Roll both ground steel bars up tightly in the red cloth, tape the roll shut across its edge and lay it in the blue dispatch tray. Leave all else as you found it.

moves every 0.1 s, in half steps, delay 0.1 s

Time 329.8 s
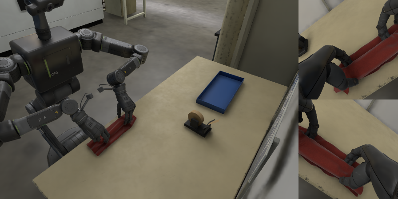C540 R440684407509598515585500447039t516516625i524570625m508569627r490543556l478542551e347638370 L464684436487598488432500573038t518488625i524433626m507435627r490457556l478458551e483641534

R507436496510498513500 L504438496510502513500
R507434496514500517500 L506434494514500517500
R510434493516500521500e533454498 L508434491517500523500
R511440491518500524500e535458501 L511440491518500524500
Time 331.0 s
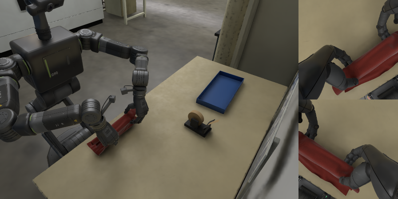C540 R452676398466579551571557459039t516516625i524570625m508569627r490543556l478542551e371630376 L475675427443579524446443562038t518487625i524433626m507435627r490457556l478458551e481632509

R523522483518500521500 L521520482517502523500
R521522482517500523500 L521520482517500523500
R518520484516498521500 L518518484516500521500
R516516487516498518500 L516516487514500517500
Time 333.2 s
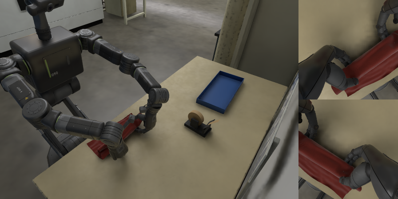C540 R457682393451561562557577471039t515516625i524570625m508569627r490543556l478542551e390630390 L481681422429560536460423550038t518487625i524433626m507435627r490457556l478458551e471631489

R484506513483500477500 L484506513482500479500e540518573
R484502513480500475500 L483502514479500476500e537512576
R483500514479500473500e438504458 L483500514477500475500
R484500513479500473500t504548483i497479494m497474489e442502465 L484498513477500475500
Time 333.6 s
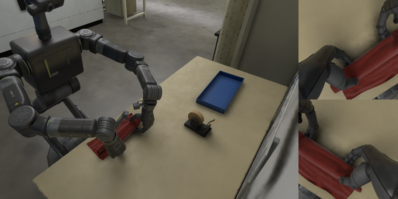C540 R455684395461574554567563462038t515517625i524570625m508569627r490543556l478542551e376633380 L479684424439574528450436558038t518487625i524433626m507435627r490457556l478458551e478634504

R486500511477498472500e445502471 L486500511476500473500
R486500511479498473500e450506476 L489500511476500473500
R486502509480500475500e455506480 L489498511477500475500
R487504507482500476500e460506483 L490498510479502476500
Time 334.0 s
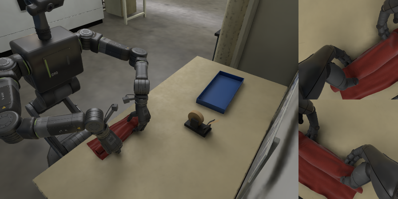C540 R453685397476588542578543454036t514518625i523568625m503570628r490543556l478542551e366634374 L477685425454587515440456567038t518487625i524433627m507435627r490457556l478458551e482636515

R487506507480500477500 L492498509479502476500
R489506506482500479500 L493500507480500477500
R490506504482500479500 L493498507482500479500
R490508504483500480500 L493498507482500479500
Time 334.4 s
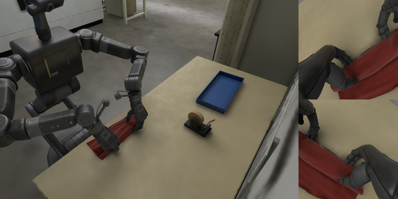C540 R452686397492595530584522450036t514518625i523567625m503569628r490543556l478542551e358635372 L476686426469595503434476571038t518487625i524433626m507435627r490457556l478458551e483638523

R492508503483500483500 L493498504482502479500
R492508503483500483500 L493498504483502480500
R493508501484502485500 L496498504486500483500
R494508503487502487500 L496498504489500486500
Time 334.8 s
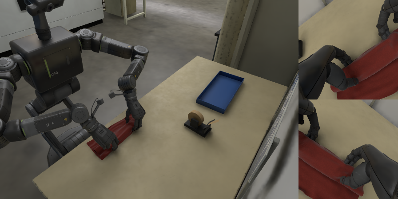C540 R452686398506598518586504449036t514518625i522567625m503569628r490543556l478542551e353637371 L475687427483598492432494573038t518487625i524433626m507435627r490457556l478458551e483641528

R497506500493500493500 L497496503491500492500
L497496500496502496500
hold
hold
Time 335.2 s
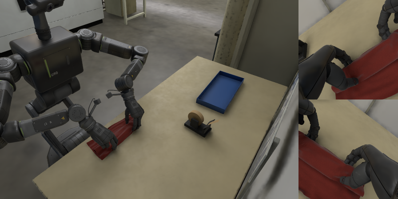C540 R451687398512598514586497449036t514518625i522567625m503569628r490543556l478542551e352638371 L475688427488598487432502573038t518487625i524433626m508435627r490457556l478458551e483642529

L499494501
R499506499500502503500t504543485i499484495m502477490r500500501l500500501 L499496501500500500500t501456487i497521493m498521490r500500501
R499504499t502524495i500497499m502491495r500499502 Lt499473495i499506498m499505496r500501502l501502503
Rt501499499i501512500m501509497r500498505l500499504 Lt497495499i500489499m499487498r500501505l501502506
R499502499t501490499i501518500m501514497r500498508l501498505 Lt497504499i500485499m500482498r500502505l501502507
Rt500487499i501518500m502515498r500499507 Lt497507499i500486498m499483498
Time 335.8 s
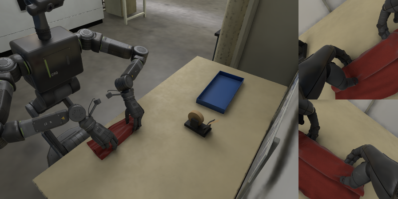C540 R451687398512598514585497448041t515518625i523573625m504575626r490541560l478541554e352638371 L475687427488598487432501573043t516484625i524425626m507427626r490458560l479460555e483642529

Rm502509500l500500502 Lt499508499i500491499r500500502l500501503
Rt500497500i500502500m501503500r500500502l500500502 Lt500503500i500497500m499497500r500500502
R499496501 L497498503t500500501i500501501m500501501r500500502
R499492501t500501500m500499500 L497494503m500502501r500500502
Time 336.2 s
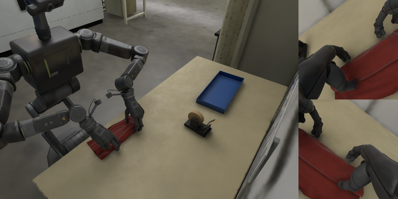C540 R451687398511598514585498448065t515507624i524587625m506586625r490540566l478540558e352638371 L475687427488598487432501574063t515492624i524414625m506414625r490459563l479461559e483642529

R499486501t500501500i500499500l500500501 L499488501t500499500i500501500r500500502
R494488503497500497500 L496486504497500497500e501490504
R486494509494500492500l500499501 L487492513491500492500r500501501
R483504511494500489500 L485500516490500490500
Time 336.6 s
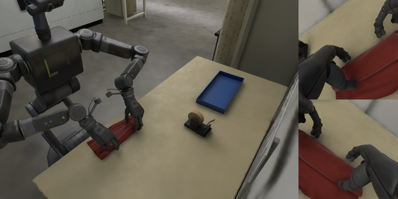C540 R451686398512598513585497448063t515508624i524586625m506586625r490540566l478540559e351638371 L475686427489598486432503574060t515490624i524416625m506415625r490459565l479461559e483640530

R489512509496500493500l501499501 L489510511
R497514503 L494514503
R500514500 L500516500
R496510504e499500499 L494512506
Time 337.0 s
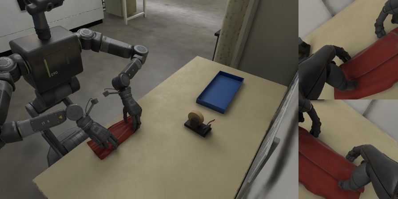C540 R450688399516598510585492448063t515508624i524586625m506586625r490540566l479539560e350640371 L473688428493598482432508573060t515490624i524415625m506415625r490460566l479461559e482643532

R484506513e494498497 L484506513
R473506521 L473504521i500502500
R466506528 L466504526
R462506530 L462504530t500504501i500503500
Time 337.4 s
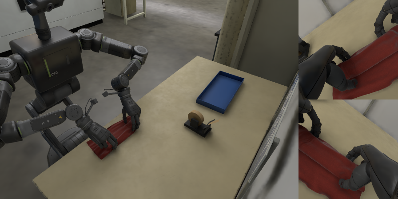C540 R447688401516598510585492448060t515511624i524587625m506586625r490540566l479539560e348640371 L470688431493598482432508573058t515488624i524414625m506415625r490460566l479461559e482644534

R461506531t500495500 L461504531t500505501
R463506528i500498500 L465504530e500502514
R469506526t500494501i500498501 L469504526t500506500i499503500e500500511
R476506518t500493500 L477504520t499506500
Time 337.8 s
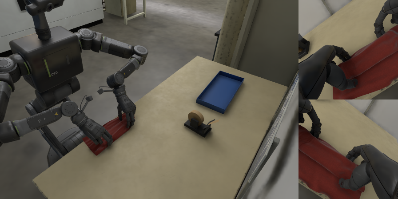C540 R440688407516598510585492448060t515511624i524586625m506586625r490540566l479539560e345641370 L464688436493598482432508573057t516488625i524415625m506415625r490460566l479461559e482644536

L486504511t499507500
R492506506t499493500i500498500
Rt499493500 Li500501500
Lt499506499
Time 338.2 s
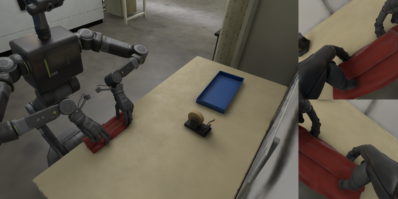C540 R438688408516598510585492448061t516509624i524586626m506586625r490540566l479539560e344641370 L462688438492598482432508573058t515490625i523417625m506415625r490460566l479461559e482644537

Rt499493500
Lt499506499i501500500
hold
Li500499500
Rt499494500
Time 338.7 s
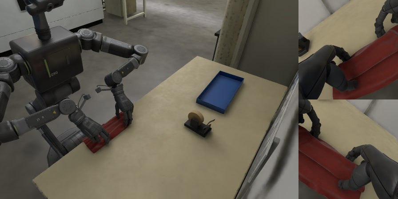C540 R438688408516598510585492448063t515508625i524585626m506586625r490540566l479539560e344641370 L462688438492598482432508573060t515491624i524417625m506415625r490460566l479461559e482644537

R494506506 L493504507
R490506507t499497500 L489504509t499505501
R489508509t500504500i500498500m500497500r500500499l500500499 L486504511
R490506507t501511499i499495499m500494499r500500497l500500497 L487500510
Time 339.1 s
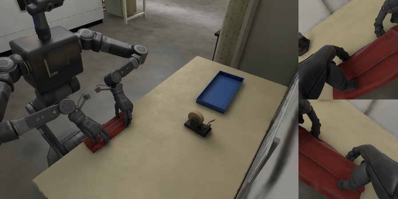C540 R438688409516598510585492448061t515509625i524585626m506585625r490540566l479539560e344641370 L461688438493598482432508573060t515490625i523416625m506415625r490460566l479461559e482644537

R493494504t501513499i499493499m500493499l501500497 L492488509
R497480503t501515498i499491499m500492499r500500497 L496470504t500501500i500503500m500503500
R497460503499502499500t502525494i499484498m500485497r500500497l501500497 L493456513500496494500t500491500i500508500m500508500
R487452507496504499500t503532489i499480496m499480495r500500497e503474494 L480458528503490492500i500511500m500512500
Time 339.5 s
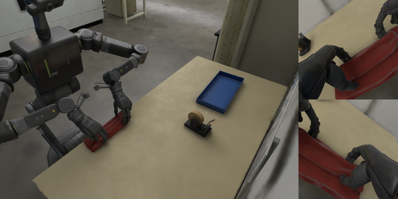C540 R437685410516598510585492448031t516528622i523573624m506574624r490540562l480539556e344640370 L459684440494598483432508573057t515491625i523419625m506419625r490460566l479461559e482643537

R466468514492508500500t502528490i499482496m499483495r500500497l500500498 L465478547504484487500t500490500i500505500m500505500
R448490524487512501500t498482506i501507503m500506504r500500502l500500502 L456494558506482486500t500492500i500504500m500504500
R438504531486516503500r500499504 L459504555506484486500t501488498i500507499m500507498r500500499l500500499e497512480
R444504529489516503500 L470504541506488489500t500499500i500502500m500502500r500500501l501500500
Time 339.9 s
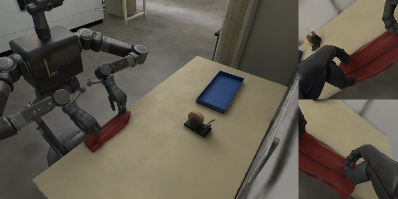C540 R428681413516599502581488442024t516530623i523569625m506569625r491539563l479539556e345639370 L452681450504599485425513565036t515479625i523428625m506428625r490460566l479461559e482644535

R468504516t499491501i501503500l500500502 L486502520t500496499i500502500m500502500r500500501
Rr500501501 Lt500502501i500498501m500498501l500500501
R499500501499500501500l500500502 Lt500501500i500499500
Rr500501501
